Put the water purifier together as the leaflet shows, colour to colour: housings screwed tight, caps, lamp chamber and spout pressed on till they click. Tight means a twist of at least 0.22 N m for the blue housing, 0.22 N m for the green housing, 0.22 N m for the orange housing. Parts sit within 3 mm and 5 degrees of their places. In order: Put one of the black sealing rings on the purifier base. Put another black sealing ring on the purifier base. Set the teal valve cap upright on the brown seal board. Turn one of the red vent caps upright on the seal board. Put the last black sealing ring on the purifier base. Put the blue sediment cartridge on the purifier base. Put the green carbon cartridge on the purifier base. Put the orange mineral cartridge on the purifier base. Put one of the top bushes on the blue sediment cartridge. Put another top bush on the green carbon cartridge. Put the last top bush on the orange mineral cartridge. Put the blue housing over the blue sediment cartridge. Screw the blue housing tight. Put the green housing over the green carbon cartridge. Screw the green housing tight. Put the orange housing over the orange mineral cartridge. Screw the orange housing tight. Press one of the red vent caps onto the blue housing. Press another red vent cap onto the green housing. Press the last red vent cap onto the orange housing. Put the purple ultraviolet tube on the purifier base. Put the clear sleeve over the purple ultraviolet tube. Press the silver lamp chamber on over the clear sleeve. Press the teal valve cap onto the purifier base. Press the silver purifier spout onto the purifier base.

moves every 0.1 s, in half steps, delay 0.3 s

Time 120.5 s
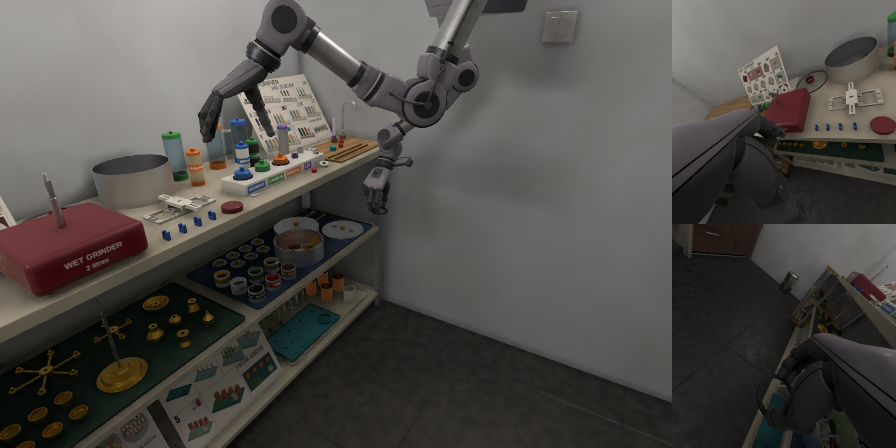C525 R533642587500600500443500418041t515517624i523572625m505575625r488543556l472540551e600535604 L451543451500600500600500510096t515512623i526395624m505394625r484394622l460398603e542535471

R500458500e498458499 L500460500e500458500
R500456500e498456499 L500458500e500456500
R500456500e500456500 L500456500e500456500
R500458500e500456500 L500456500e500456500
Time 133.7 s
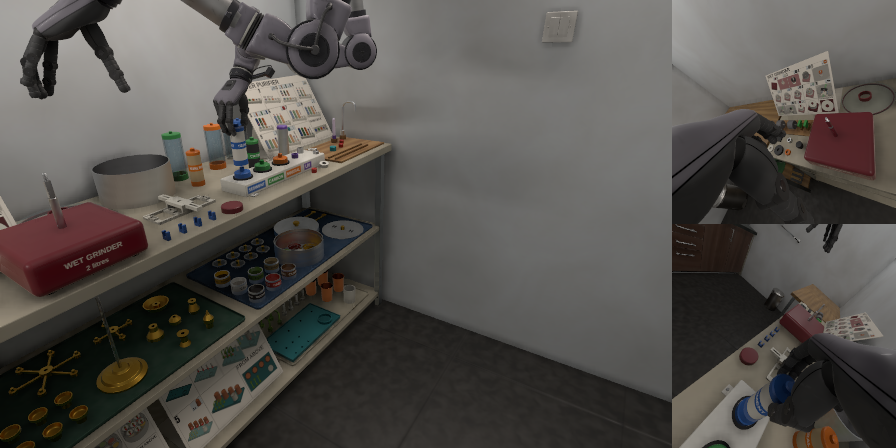C525 R426562546500600500454500411034t515522624i523571625m505572625r488543556l472539552e515514572 L398518421500600500598500518096t515512623i526395624m505394625r484394622l460398603e488508449

R500504500
R501510498
R501514498
R500516500
R500516500
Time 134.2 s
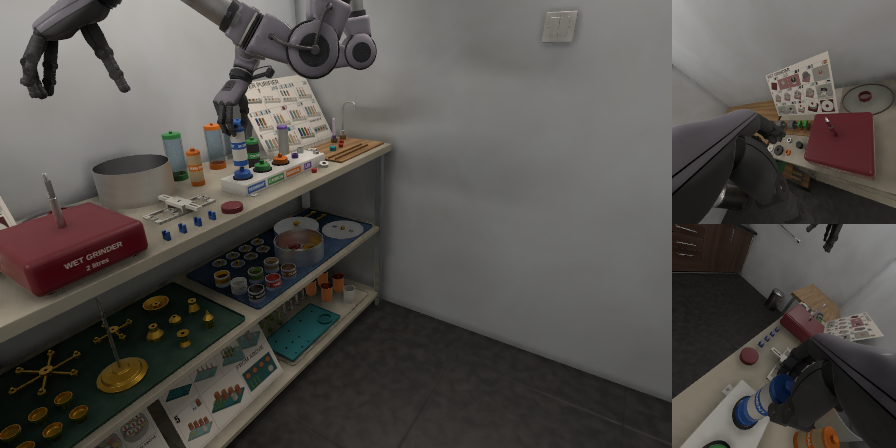C525 R426563546500600500454500411034t515522624i523571625m505572625r488543556l472540551e515514572 L398518421500600500598500518096t515512623i526395624m505394625r484394622l460398603e488508449

R500516500
R500512500
R499508502
hold
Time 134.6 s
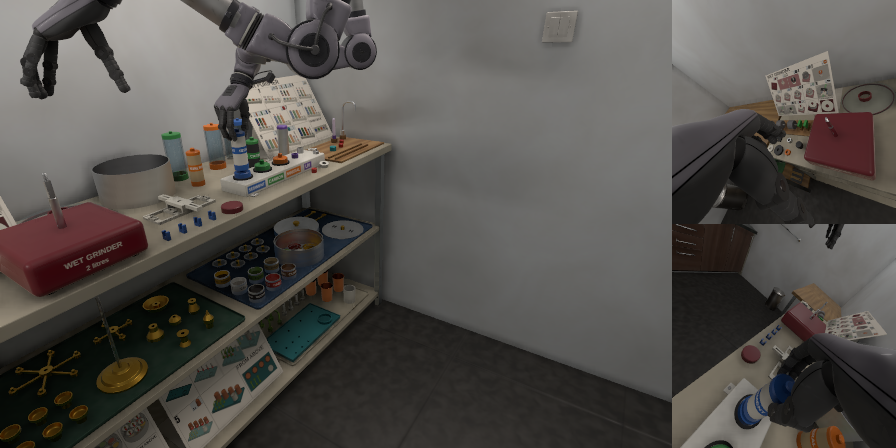C525 R426566546500600500454500411034t515522624i523571625m505572625r488543556l472540551e515514572 L398518421500600500598500518096t515512623i526395624m505394625r484394622l460398603e488508449

hold
Rt502516497m500491498
Rt501508499i500496500m500496499
Rt499500500i500501500m500500499
Rt500499500m500501500
